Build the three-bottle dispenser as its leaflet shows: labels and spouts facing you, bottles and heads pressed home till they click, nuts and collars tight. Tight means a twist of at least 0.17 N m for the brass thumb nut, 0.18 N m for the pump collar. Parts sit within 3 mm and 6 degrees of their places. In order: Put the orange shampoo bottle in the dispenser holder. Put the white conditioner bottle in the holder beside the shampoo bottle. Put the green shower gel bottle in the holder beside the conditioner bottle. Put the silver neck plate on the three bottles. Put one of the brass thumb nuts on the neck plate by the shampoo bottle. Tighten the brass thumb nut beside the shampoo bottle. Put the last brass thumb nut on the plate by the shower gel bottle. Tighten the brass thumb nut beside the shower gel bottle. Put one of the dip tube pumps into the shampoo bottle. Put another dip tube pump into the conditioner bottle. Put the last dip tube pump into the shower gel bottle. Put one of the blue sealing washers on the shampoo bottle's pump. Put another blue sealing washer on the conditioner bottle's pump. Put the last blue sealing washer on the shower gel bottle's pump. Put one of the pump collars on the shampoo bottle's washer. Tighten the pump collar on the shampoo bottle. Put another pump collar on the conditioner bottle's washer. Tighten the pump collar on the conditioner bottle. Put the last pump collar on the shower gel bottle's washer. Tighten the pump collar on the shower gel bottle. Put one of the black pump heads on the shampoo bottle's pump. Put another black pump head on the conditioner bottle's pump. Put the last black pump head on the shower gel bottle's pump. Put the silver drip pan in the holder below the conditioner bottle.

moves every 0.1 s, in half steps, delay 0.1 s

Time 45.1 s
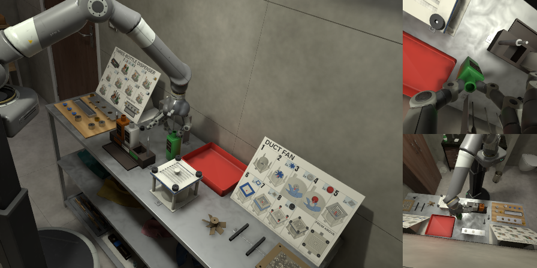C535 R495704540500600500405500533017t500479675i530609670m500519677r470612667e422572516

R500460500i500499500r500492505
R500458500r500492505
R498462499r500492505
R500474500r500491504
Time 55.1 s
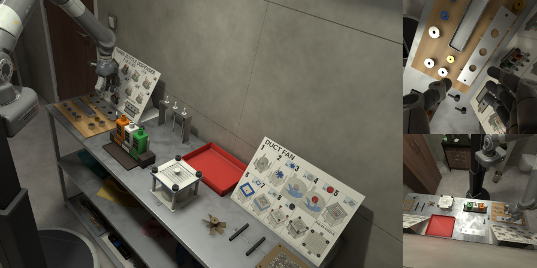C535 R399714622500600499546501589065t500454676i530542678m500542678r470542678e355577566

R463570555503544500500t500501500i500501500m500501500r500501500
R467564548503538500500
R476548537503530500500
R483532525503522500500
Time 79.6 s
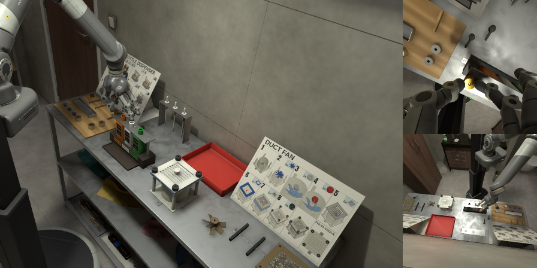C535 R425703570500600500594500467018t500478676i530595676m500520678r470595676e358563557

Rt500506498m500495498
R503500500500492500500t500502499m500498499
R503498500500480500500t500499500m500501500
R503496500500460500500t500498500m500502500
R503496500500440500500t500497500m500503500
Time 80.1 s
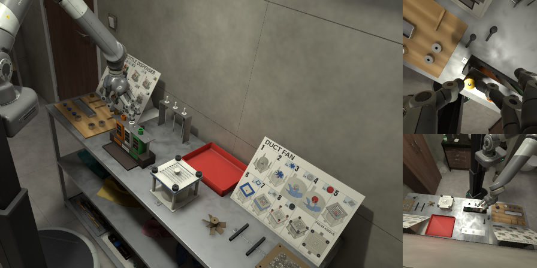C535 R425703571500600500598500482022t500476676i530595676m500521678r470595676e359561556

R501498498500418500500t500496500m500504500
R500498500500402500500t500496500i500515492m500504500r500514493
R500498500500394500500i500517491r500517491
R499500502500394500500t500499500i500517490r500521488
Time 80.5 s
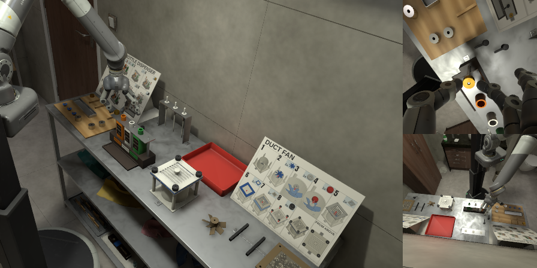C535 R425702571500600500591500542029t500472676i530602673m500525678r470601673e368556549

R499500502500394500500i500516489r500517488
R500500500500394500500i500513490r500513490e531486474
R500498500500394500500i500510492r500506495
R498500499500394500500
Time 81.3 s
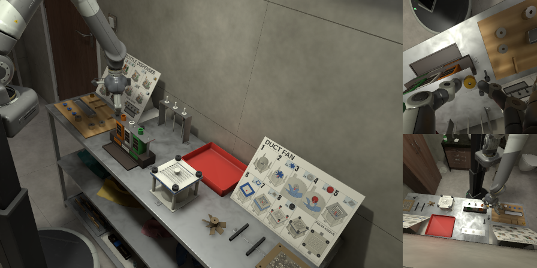C535 R425702571500600500442500582031t500472676i530623659m500526678r470621660e383550536

R500498500500394500500i500503497
R498500499500394500500i500503497e527498478
R498500499500394500500
R498502499500398500500
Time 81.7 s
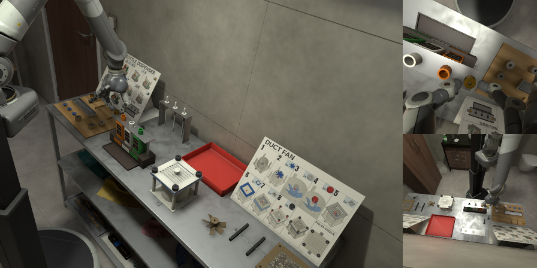C535 R425702570500600500403500523031t500472676i530622659m500526678r470622660e390550530

R501504498500414500500
R501506498500434500500i500504496
R500504500500464500500
hold
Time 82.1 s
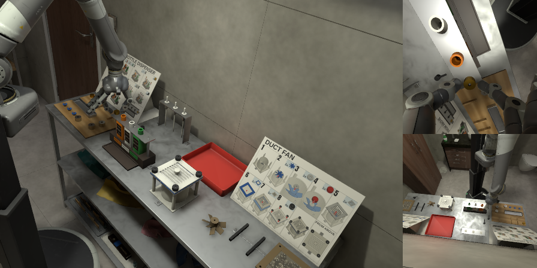C535 R425703570500600500407500464031t500472676i530622659m500526678r470622660e395550526

hold
hold
Rt500505500i500503498m500495500r500503497
hold
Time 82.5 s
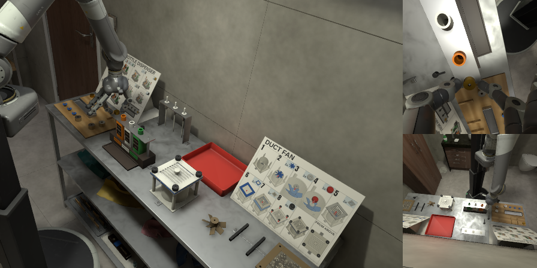C535 R425703570500600500407500462031t500472676i530622659m500526678r470622660e395550526

Rt500505500
Rt500502500i500501499
Rt500505498i500498502m500494498r500502498
Rt500508497i500493506m500489496r500499501
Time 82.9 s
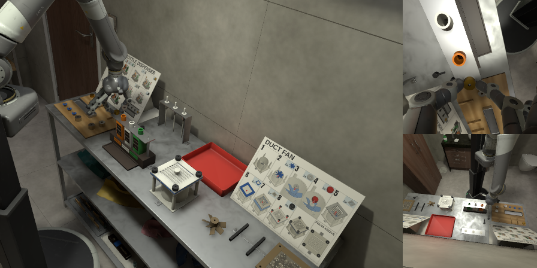C535 R425703570500600500407500463021t500476676i530624657m500521678r470620661e395550526

Rt500510497m500486495r500495504
Ri500492506r500493506
R499498502500514500500i500492506r500492506
R499500502500540500500i500492506m500487495r500493505
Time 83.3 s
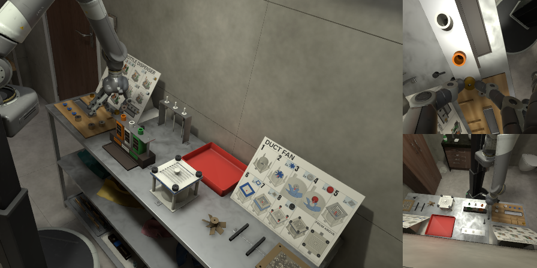C535 R425703570500600500406500467018t500478675i530615665m500519677r470613667e395550527

R499500502500568500500i500492505r500495503
R499500502500592500500i500492505
R499500502500606500500i500492505r500501499e466502529
R500500503500608500500i500492505
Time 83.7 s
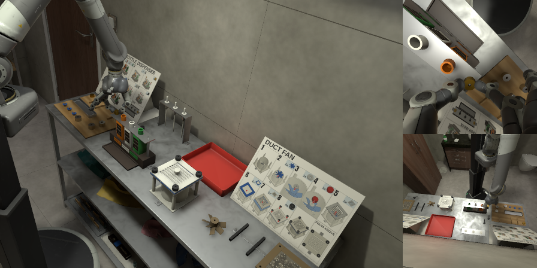C535 R425703570500600500405500532018t500478676i530606671m500519677r470603673e389550532

R500500503500608500500i500492504
R502500501500608500500
R502500501500608500500e464506532
R502500501500608500500i500496501
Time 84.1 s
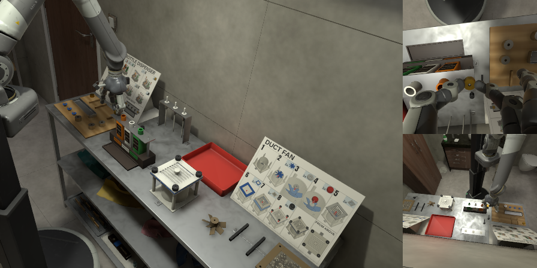C535 R425703571500600500460500592018t500478676i530598675m500519677r470603673e382551538

R502500501500608500500
R503500500500608500500
R503500500500608500500
R503500500500608500500e460518534
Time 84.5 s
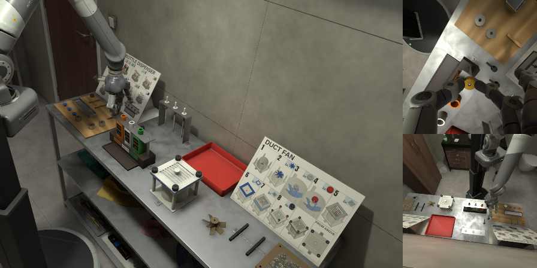C535 R425703571500600500542500591018t500478676i530594676m500519677r470603673e374553545

R503500500500608500500
R501500498500608500500
R502502497498608499500
R502502497498608499500
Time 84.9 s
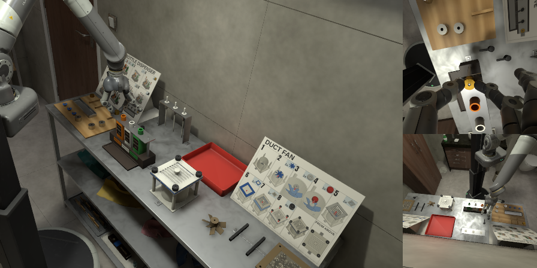C535 R425703571500600500596500529017t500478676i530594676m500518677r470603673e365558552

R501500498500598500500
R501502498500580500500m500489496
R501502498500552500500
R501500498498522499500
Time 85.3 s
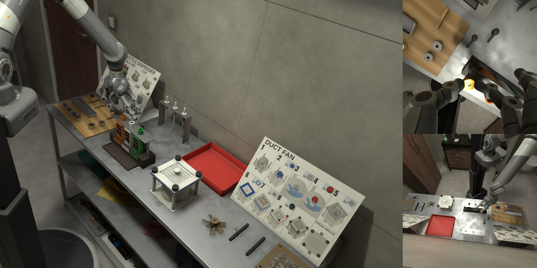C535 R425703571500600500595500469018t500478676i530594676m500519677r470603673e359563557

hold
hold
R501498498500490500500t500507497m500491497r500504498
R501498498500480500500t500502499m500497499r500501499
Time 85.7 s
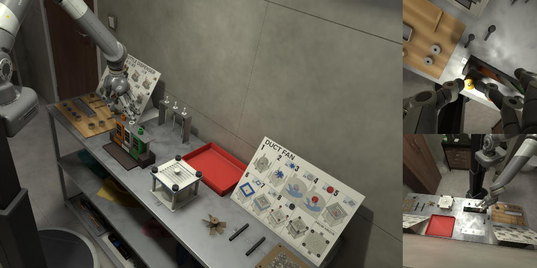C535 R425703571500600500595500469018t500478676i530594676m500519677r470603673e358563557

R501496498500462500500t500499500m500501500r500501500e509488489
R501494498500442500500t500498500m500502500r500499501
R500496500500418500500t500497500m500504500r500496503
R500500500500400500500t500496500m500504500
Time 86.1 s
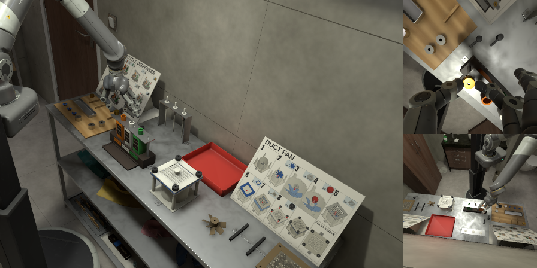C535 R425702571500600500597500523023t500475676i530594676m500521677r470603674e363559553

R500500500500394500500i500504498r500502499
R499500502500394500500i500511495m500503500r500510494
R499500502500394500500i500520489r500517489e535484472
R499500502500394500500i500517490m500502501r500511492
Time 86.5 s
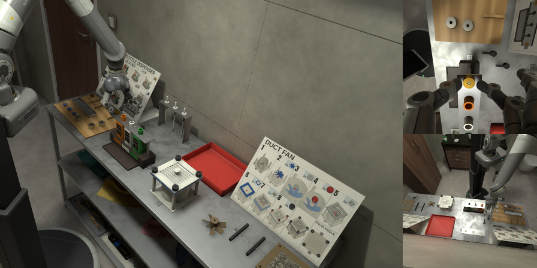C535 R425703571500600500558500581029t500472676i530604671m500524677r470609670e371554546

R499498502499394502500i500515490r500513490
R498498499499394502500i500511492
R498500499500394500500i500509493r500508493
R498500499500396500500i500506495r500505495
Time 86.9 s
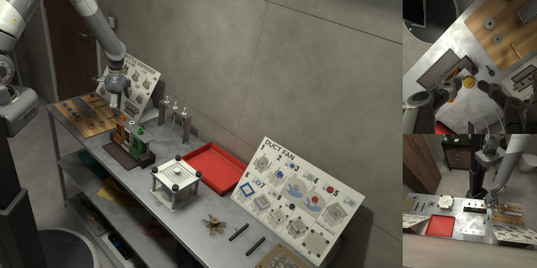C535 R425702571500600500479500598030t500472676i530621660m500526678r470620661e379551539

R500500500500396500500r500505496e531494474
R500500500502394501500
R498500499500394500500i500501499
R501498498500396500500
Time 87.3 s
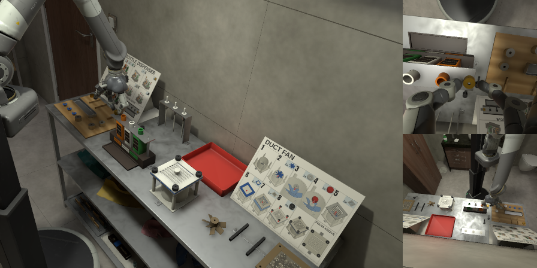C535 R425703571500600500414500551030t500472676i530624657m500526678r470625657e387550533

R500500500500394500500e529500477
R500502500500398500500
R498504499500414500500
R500504497500434500500
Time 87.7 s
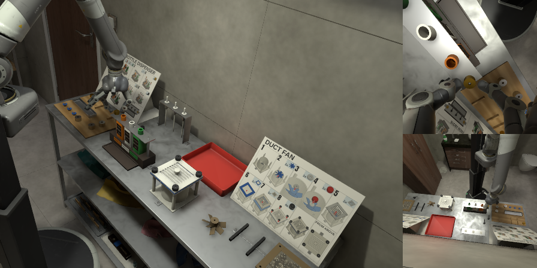C535 R425703570500600500404500472030t500472676i530624657m500526678r470625657e393550528

R500504500500464500500
hold
hold
hold
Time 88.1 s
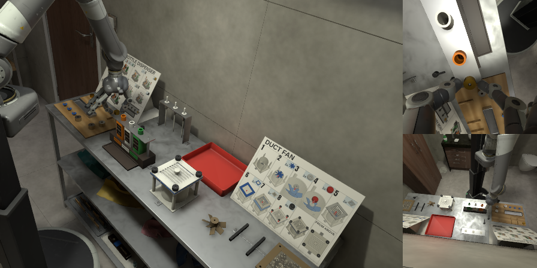C535 R425703571500600500407500462030t500472676i530624657m500526678r470625657e395551527

Rt500504500m500495500
Rt500505500
Rt500505500m500495500
Rt500501499m500498499
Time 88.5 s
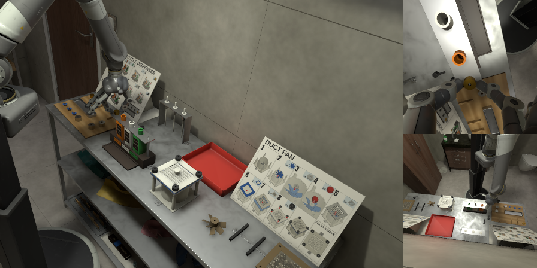C535 R425703570500600500407500463022t500476676i530624657m500521678r470625657e395551527

Rt500504499i500498502m500493498r500497502
Rt500508497i500494505m500488495r500493506
R500500500500504500500t500510497i500493506m500485495r500493506
R500500500500526500500i500492506r500492506
R500498500500554500500i500492506r500492506
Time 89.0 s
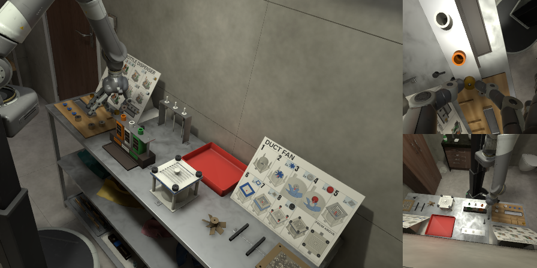C535 R425703570500600500406500467018t500478675i530619662m500519677r470619662e394551527

R500498500500582500500i500492506r500492506
R500500500500600500500i500492505r500492505
R500500500500606500500i500492505r500492505e465502531
R500500500500608500500i500492505r500492505
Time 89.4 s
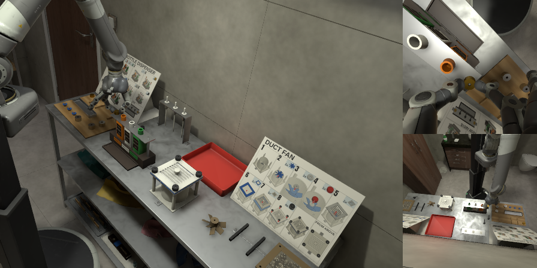C535 R425703571500600500405500531018t500478675i530609669m500519678r470608669e388551533

R500500500500610500500i500492505r500492505
R500500500500608500500i500492505r500493504
R502500501500608500500i500493504
R502500501500608500500e463510534
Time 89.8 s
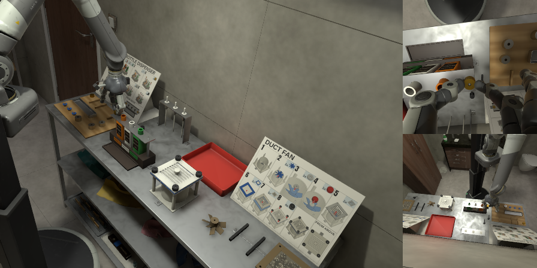C535 R425703571500600500470500595018t500478675i530599675m500519678r470599675e381552539

R500500500500608500500
R500500500500608500500i500499500r500498501
R501500498500608500500
R501500498500608500500
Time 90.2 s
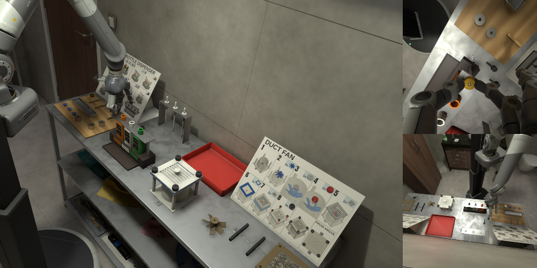C535 R425703571500600500542500591018t500478675i530596676m500519678r470598675e373554546

R501500498500608500500i500498501e458520533
R501500498500608500500
R500500500500608500500
R501500498500604500500
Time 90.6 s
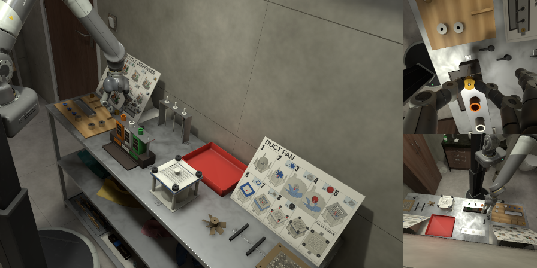C535 R425703571500600500596500529018t500478675i530595676m500519678r470597676e364559553

R501500498500588500500
R500500500498566499500
R500500500498536499500
R500500500500512500500
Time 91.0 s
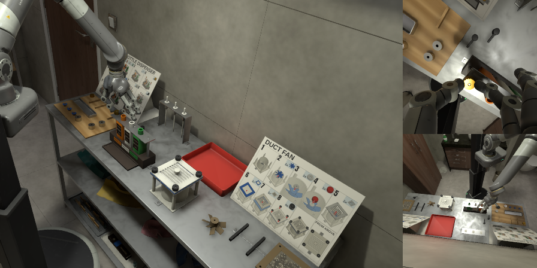C535 R425703570500600500595500469018t500478675i530594677m500519678r470597676e358563557

hold
hold
R501498498501490498500t500504499m500494498
R501496498501480498500t500499500m500499500
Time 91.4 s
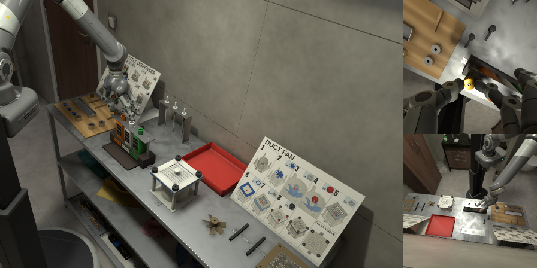C535 R425703570500600500595500470018t500477676i530594677m500519678r470597676e358563557

R502496501500462500500t500498500m500502500
R502496501500442500500t500498500m500503500e516486487
R500498500500420500500t500497500m500504500
R497498500500402500500t500497500m500504500
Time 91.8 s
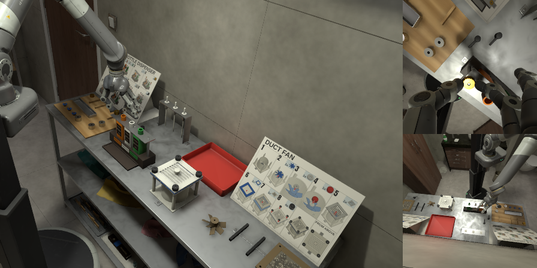C535 R425703571500600500600500504023t500475676i530594677m500521678r470597676e362559554

R500498500500394500500i500506497m500504500r500505497
R500500500500394500500i500517491r500515491
R499500502500394500500i500521487m500502500r500516490
R499498502500394500500i500520487r500516489
